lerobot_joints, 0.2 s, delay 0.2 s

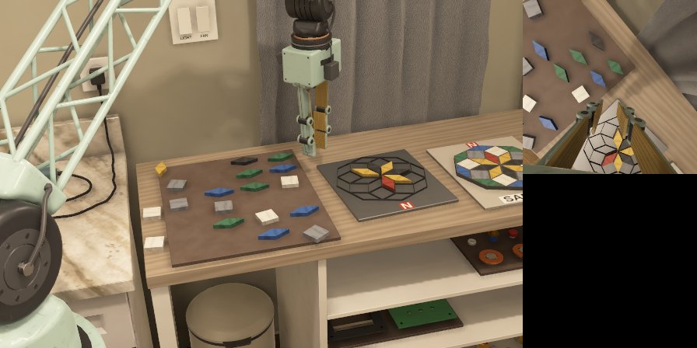R joints -27 53 81 0 46 -80, 842 420 83, 1 0 -100, 95 31 1, 37. Torso joints 151. Camera -43 -733 792, 47 74 -48, 83 -56 -6
{"j1.pos": -27.5, "j2.pos": 52.6, "j3.pos": 81.5, "j4.pos": -0.4, "j5.pos": 45.6, "j6.pos": -80.3, "grip.pos": 21, "t1.pos": 151.3}

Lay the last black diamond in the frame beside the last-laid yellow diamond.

{"j1.pos": -34.0, "j2.pos": 51.9, "j3.pos": 83.6, "j4.pos": 0.0, "j5.pos": 44.3, "j6.pos": -90.4, "grip.pos": 21, "t1.pos": 151.3}
